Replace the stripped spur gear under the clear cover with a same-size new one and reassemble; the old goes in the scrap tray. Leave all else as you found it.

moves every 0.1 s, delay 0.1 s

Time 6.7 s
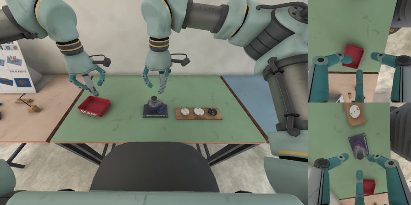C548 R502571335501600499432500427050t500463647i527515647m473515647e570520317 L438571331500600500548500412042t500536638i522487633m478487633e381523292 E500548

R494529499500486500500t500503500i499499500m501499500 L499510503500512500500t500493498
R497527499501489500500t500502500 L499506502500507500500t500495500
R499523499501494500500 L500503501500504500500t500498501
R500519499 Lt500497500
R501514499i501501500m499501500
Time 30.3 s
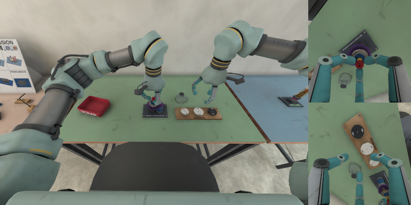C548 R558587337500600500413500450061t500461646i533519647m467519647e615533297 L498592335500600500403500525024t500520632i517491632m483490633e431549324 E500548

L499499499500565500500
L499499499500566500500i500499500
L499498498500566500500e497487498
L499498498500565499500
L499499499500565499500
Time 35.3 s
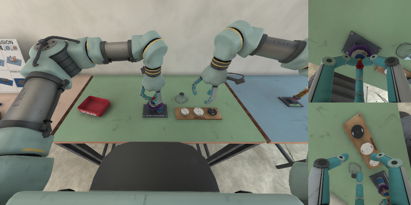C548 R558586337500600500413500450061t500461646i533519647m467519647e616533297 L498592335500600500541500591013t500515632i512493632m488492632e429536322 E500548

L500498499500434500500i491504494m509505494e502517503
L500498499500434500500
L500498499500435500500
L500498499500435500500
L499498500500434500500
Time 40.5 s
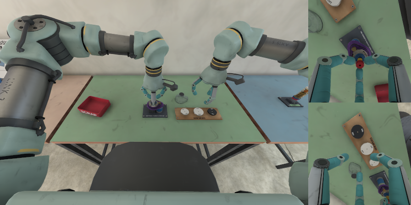C548 R558587337500600500413500450061t500461646i533519647m467519647e615533297 L498592335499600500488500401025t500520633i518490632m483489633e431523319 E500548

L499498499500541500500
L499498499500520500500
hold
L499499499
hold
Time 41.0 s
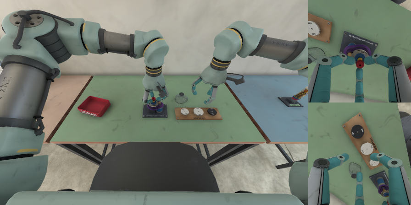C548 R558587337500600500413500450061t500461646i533519647m467519647e615533297 L498592335499600500436500423025t500520633i518490632m483489633e431521319 E500548

Lt500495500i497502501m504503500
L499499499500499499500i496502501
L499499499500497499500t500495500i496502500m505503500
L499499499500491500500t500501500i495503500m505503500
L499499499500483500500i495503499m501501499
L499499499500466500500t500499499i499501499m502501498e499507502
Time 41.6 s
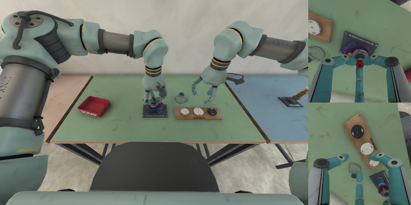C548 R558587337500600500413500450061t500461646i533519647m467519647e616533297 L498592335500600500439500421016t500517633i514492633m487492634e431522319 E500548

L499499498500449500500t500495497i496502496m505503496
L498499498500438500500t500493497i494503495m508505495
L498498499500435500500t500494497i493503495m508506495
L499498499500434500500t500494497i492504495m508507494
L499498499500434500500t500494496i491504494m509507493
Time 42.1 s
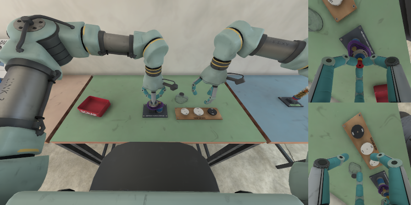C548 R558587337500600500413500450061t500461646i533519647m467519647e615533297 L498592335500600500511500401014t500516632i513493632m488492633e430524320 E500548

L499498498500434500500t500493496e500513504
L499498498500435500500
L499498498500434500500
L499498498500434500500
L499498498500434500500
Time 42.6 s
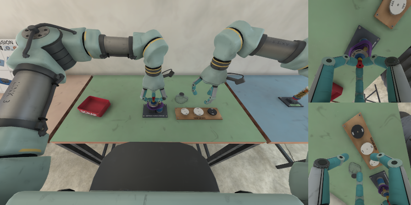C548 R558587337500600500413500450061t500461646i533519647m467519647e615533297 L498591335500600499591500460013t500515632i512493632m488492633e429528321 E500548

L499498498500435500500
L499498499500435500500
L499498499500434500500
L500498499500434500500
L500498499500434500500e500515503
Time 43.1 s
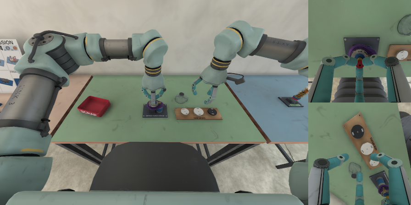C548 R558587337500600500413500450061t500461646i533519647m467519647e615533297 L498591335500600499581500559013t500515632i512493632m488492633e429533322 E500548

L500498499500434500500
L500498499500434500500
L500498499500435500500
L499498499500435500500
L499498499500435500500e504519503
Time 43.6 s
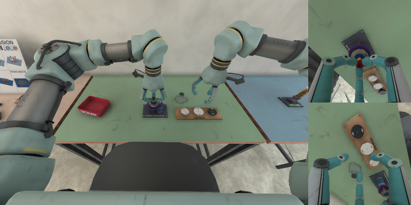C548 R558587337500600500413500450061t500461646i533519647m467519647e615533297 L498591335500600500490500599013t500515632i512493632m488492633e429539323 E500548

L499498499500434500500
L499498499500434500500
L499498500500434500500
L499498500499434500500
L499498500499434500500i490505494m509508493
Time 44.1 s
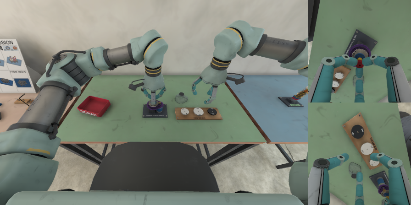C548 R558587337500600500413500450061t500461646i533519647m467519647e615533297 L498591335500600501409500542013t500515632i512493632m488492633e430547324 E500548

L499498500500435500500
L499498500500436500500
L499498500500440500500
L499498500500445500500e505519500
L498498500500457500500
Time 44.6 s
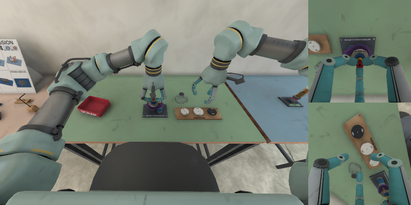C548 R558587337500600500413500450061t500461646i533519647m467519647e615533297 L498591335500600500417500444013t500515632i512493632m488493633e432554325 E500548

L498497499500475500500
L499496499t500494496i491504494m508506494
L499495499t500493495i490504493m508507493
L499494499m509507493
R499498498
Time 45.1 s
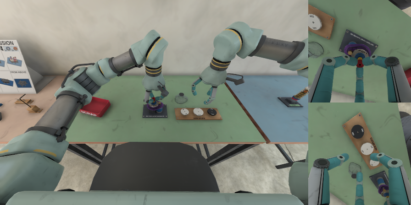C548 R558587337500600500413500450061t500461646i533519647m467519647e615533297 L498592335499600500445499417013t500516633i512493633m488493633e434559324 E500548

hold
hold
hold
L499499499
hold
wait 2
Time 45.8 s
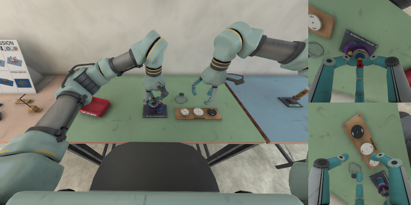C548 R558587337500600500413500450061t500461646i533519647m467519647e615533297 L498592335499600500444500417013t500516632i512493632m488493633e434559325 E500548

L499499499
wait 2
Lt500493496i491505494
hold
L499497499t500496498i495503497m505504496
L499495499t500499500i499500500m501500500
L498494499500504499500t500501500i501499500m499499500
L498495499500511499500t500503499i502499499m498499499
L498497499501525500500t500504499i503498499m497499499
